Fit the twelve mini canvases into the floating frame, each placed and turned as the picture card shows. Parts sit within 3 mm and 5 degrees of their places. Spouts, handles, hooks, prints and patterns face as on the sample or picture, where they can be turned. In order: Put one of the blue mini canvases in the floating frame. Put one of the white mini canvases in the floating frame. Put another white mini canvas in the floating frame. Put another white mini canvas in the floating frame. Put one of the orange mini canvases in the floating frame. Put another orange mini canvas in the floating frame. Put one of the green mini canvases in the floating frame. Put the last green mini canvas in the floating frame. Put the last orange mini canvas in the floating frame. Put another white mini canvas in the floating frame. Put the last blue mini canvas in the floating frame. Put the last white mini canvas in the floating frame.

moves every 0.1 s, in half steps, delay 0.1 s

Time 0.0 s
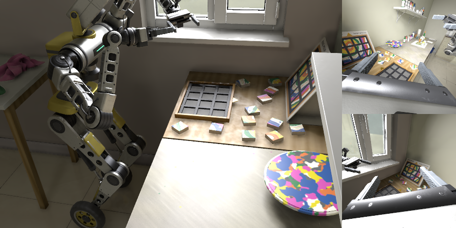C534 R485629588586507550549469419110e422683521 L509657666537513408407510465110e456597680

hold
R500496500 L500496500
R500484500e500484500 L500484500e500484500
R500468500e500468500 L500466500e500466500
R500454500e502454500 L500454500e498456498
R500450500e504450500 L500450500e494456496
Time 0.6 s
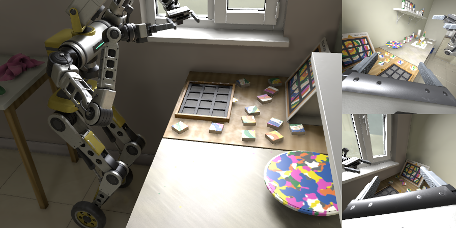C534 R485622588586507550549469419110e423677521 L509651666537513408407510465110e456591680

R500454500e504456500 L500454500e496458498
R500458500e502460500 L500458500e498460500
R500462500e500462500 L500462500e500462502
R500464500e498462500 L500464500e502462500
R500464500e498462500 L500464500e502462500
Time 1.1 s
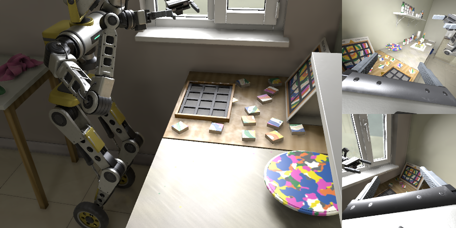C534 R485611588586507550549469419110e423665521 L509639666537513408407510465110e455580680

R500462500e498462500 L500464500e502462502
R500470500e494470500 L500470500e506464504
R500486500e494484500 L500484500e508476504
R500498500
hold
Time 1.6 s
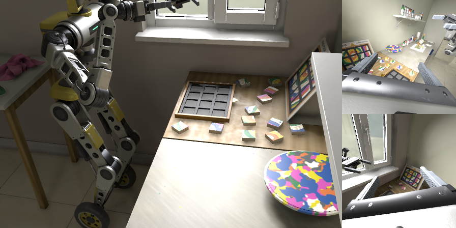C534 R485605588586507550549469419110e422659521 L509633666537513408407510464110e457573680

L500500500
hold
hold
B500500493
B500500480
B500500463
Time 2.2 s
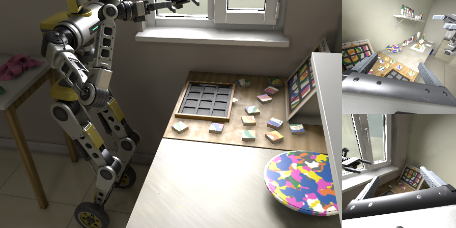C534 R485605587587507549548469418110e419659520 L509633665535513407407510466110e458573678

L500498496 B500500449
R498500496 B500500438
L500500498 B500500433
B500500432
B500500436
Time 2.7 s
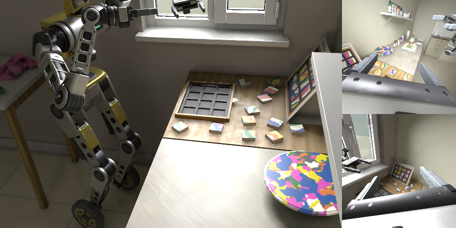C534 R472605566595507529530469410110e393659515 L513633637515513402401510487110e466573660

L500500500 B500500444
B500500457
L501500502 B500500472
R503500501 B501500488
R504500503 L500500504 B505500491
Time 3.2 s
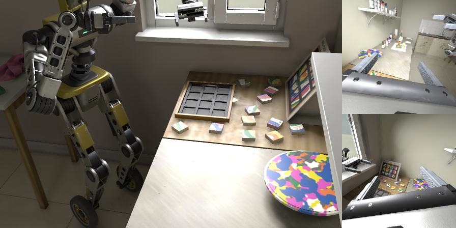C534 R460605552599507513514469406110e376659515 L512633616498513401401510503110e469573649

B513500480
R501500497 L501500497 B523499463
B533498449
B539498439
B543498432
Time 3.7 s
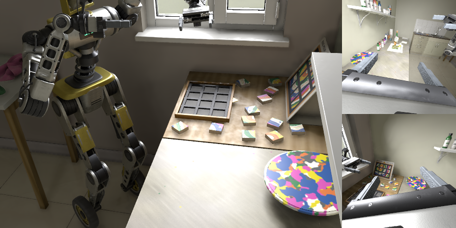C534 R458604536600507500503469405110e369659508 L517633592486513402402510515110e480573626

R499500498 L501500497 B545497429
B545497429
B543497433
B538498440
B531498451
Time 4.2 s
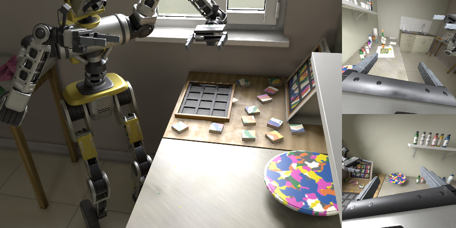C534 R446605501597507475478469408110e353659498 L518633541461513409409510540110e491573584

L499498504 B522499464
B512500479
R501498506 L501498506
R504498505 L502500507
hold
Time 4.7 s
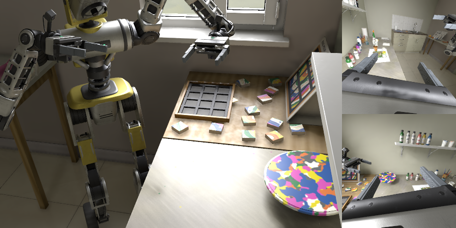C534 R439605491594507466470469410110e348659497 L515633523453513413413510548110e492573573

hold
hold
hold
hold
E512499
E538498
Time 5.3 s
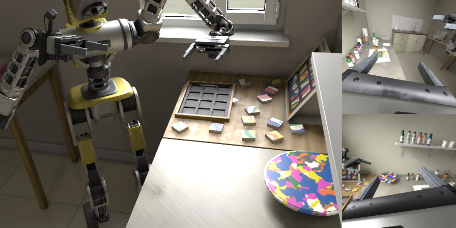C534 R440605491594507466470469410110e348659497 L515633524453513413413510548110e492573573

E572497
E604495
E628494
E640493
E638494
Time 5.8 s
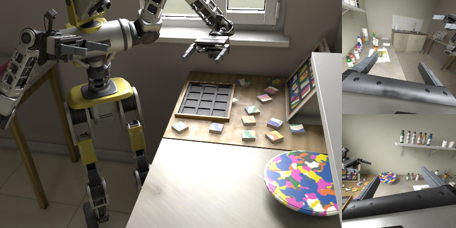C534 R440605491594507466470469410110e348659496 L515633524453513413413510548110e492573573

E622494
E595496
E559497
hold
hold
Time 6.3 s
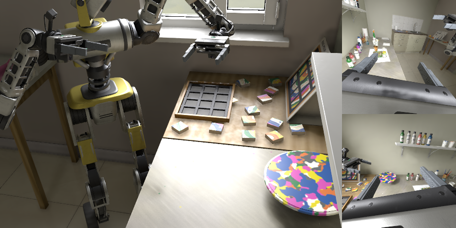C534 R440605491594507466470469410110e348659497 L515633524453513413413510548110e492573573

hold
hold
hold
hold
L503512506504500496466
L505526513511498495500
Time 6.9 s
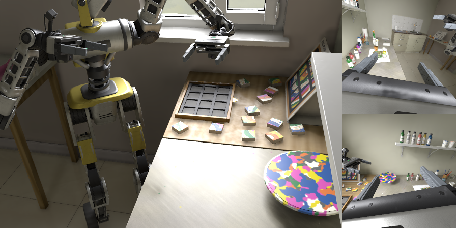C534 R440605491594507466470469410110e348659497 L515634525453514413413511548105e492573572

L510546521519496490500
L513562528526494487500
L517572532530494485500
L516578536532494485500
L518580538534494484500
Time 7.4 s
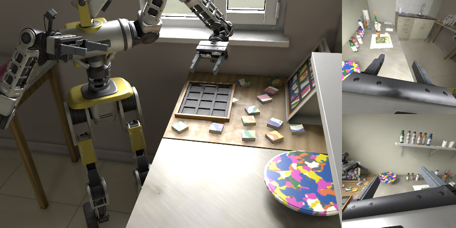C534 R440605491594507466470469410110e348659497 L519651532461539417412509546076e492577566

L518580538534494484500
L518580538534494484500
L518580538536492486500
L518580538536492486500
L518580538534494486500
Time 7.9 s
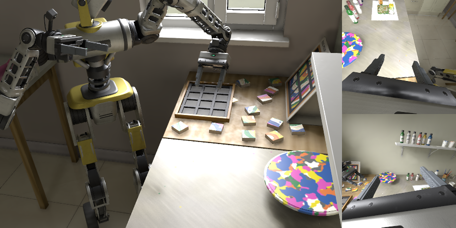C534 R440605491594507466470469410110e348659496 L524672543473569433410507543076e492585556

L518582538534494486500
L518582538536492488500
L518580538536492488500
L518580538536494488500
L516582538536494488500e496554465
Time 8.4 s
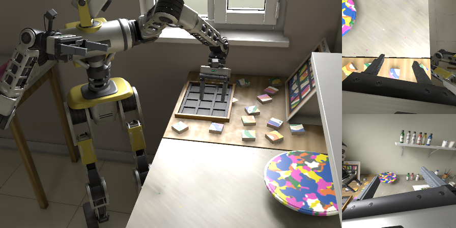C534 R440605491594507466470469410110e348659496 L528695553486590458408504540076e491598545

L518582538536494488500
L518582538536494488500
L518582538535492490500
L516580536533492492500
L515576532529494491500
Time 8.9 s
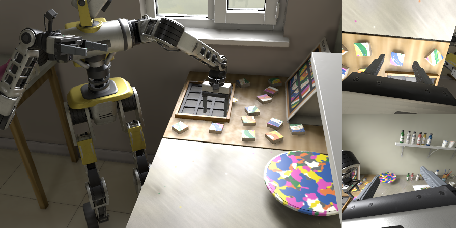C534 R440605491594507466470469410110e348659497 L533717563497599489406501535076e490617537

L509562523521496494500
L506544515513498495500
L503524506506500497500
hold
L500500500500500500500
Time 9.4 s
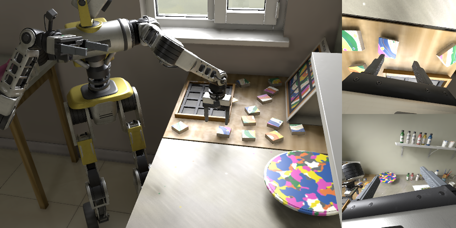C534 R440605491594507466470469410110e348659497 L535727567500600500406500533076e489627535

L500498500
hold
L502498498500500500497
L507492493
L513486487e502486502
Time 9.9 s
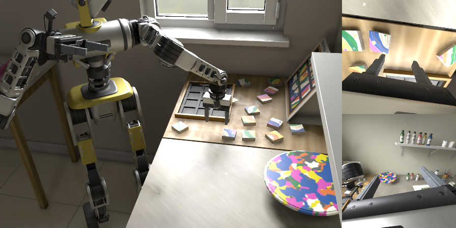C534 R440605491594507466470469410110e348659497 L535727566500600500406500533073e489626535

L525486479e504488502
L534492470500498500500e508498503
L536504466
L534516470500498500500
L527524477
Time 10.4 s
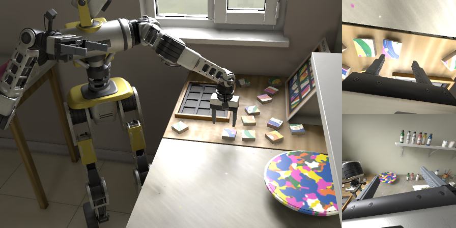C534 R440605491594507466470469410110e348659497 L543726559500600500405500532073e492627535

L516524484
L507516493
hold
hold
hold
L505506494500498500494
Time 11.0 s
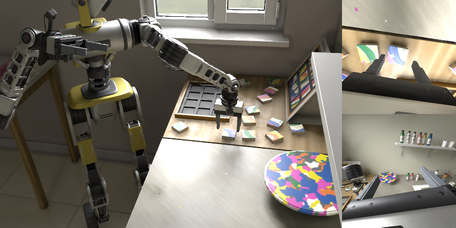C534 R440605491594507466470469410110e348659497 L546730557500600500405500532073e493630536

L509514489
L507516493
L502514496
L500514500
L500516500
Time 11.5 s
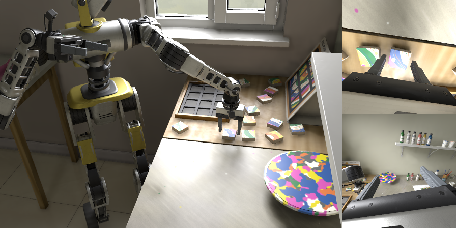C534 R440605491594507466470469410110e348659497 L547733555500600500405500531067e494633536

L500512500
L500506500
hold
hold
L500500500500498500483
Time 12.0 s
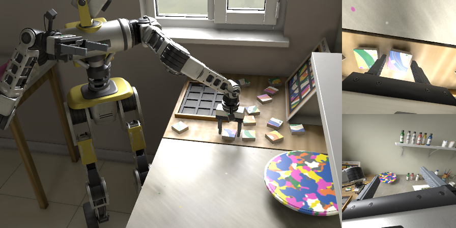C534 R440605491594507466470469410110e348659497 L547735555500600500405500531067e495634536

hold
L500500500500500500500
hold
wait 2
L500482500
L500464500
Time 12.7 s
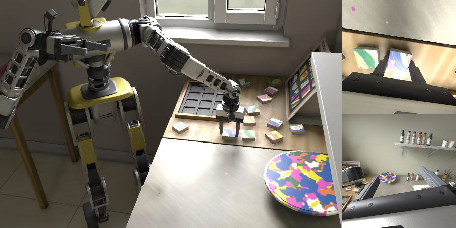C534 R440605491594507466470469410110e348659497 L547734555500600500405500530053e494633536

L498456502500496500500
L495460508500490500500
L492468513500482500500
L490478519500474500500
L487488525500466500500
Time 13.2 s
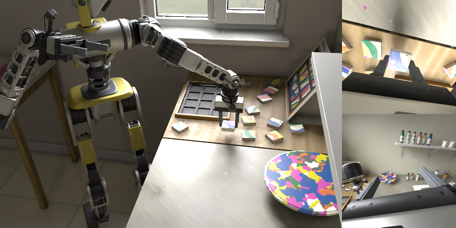C534 R440605491594507466470469410110e348659497 L545724558500600500402500518053e492627535

L485494526500462500500
L485498526500462500500
L485500526502462502500
L485500526502462502500
L485500528500462500500e508490505
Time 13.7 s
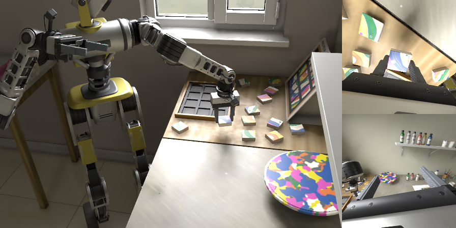C534 R440605491594507466470469410110e348659497 L541724565499600500402500482053e492625536

L485500528500462498500e508488505
L485500526500462500500
L485500526500462500500
L483500526500462500500
L485500526500462500500
